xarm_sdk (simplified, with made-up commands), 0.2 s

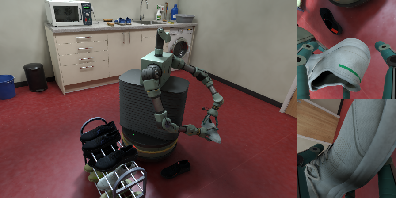R 563 28 318, 79 53 -32, -32 -10 -94, 62, tips 0 -63 145, 28 17 146, -8 20 145. L 503 128 339, -18 -46 -87, -57 77 -29, 134, tips 0 76 147, 65 -37 147, -65 -38 147. Base. Camera 466 -1372 1336, -30 82 -48, 93 37 6
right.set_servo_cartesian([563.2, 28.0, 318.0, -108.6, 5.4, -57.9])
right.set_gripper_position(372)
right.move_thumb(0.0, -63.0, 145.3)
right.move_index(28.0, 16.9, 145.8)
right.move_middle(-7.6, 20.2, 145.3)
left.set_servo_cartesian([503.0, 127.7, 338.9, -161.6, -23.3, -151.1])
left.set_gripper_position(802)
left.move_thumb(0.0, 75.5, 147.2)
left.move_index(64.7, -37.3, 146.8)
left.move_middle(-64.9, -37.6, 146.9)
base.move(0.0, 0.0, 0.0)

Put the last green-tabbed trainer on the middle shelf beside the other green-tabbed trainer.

right.set_servo_cartesian([563.2, 28.1, 318.4, -108.7, 5.5, -57.9])
right.set_gripper_position(282)
right.move_thumb(0.0, -38.4, 145.3)
right.move_index(24.8, 5.4, 142.8)
right.move_middle(-2.6, -9.7, 135.3)
left.set_servo_cartesian([502.9, 127.6, 339.0, -161.6, -23.3, -151.2])
left.set_gripper_position(665)
left.move_thumb(0.0, 63.2, 147.2)
left.move_index(54.2, -31.4, 146.9)
left.move_middle(-54.8, -31.3, 147.0)
base.move(0.1, 0.0, 0.0)
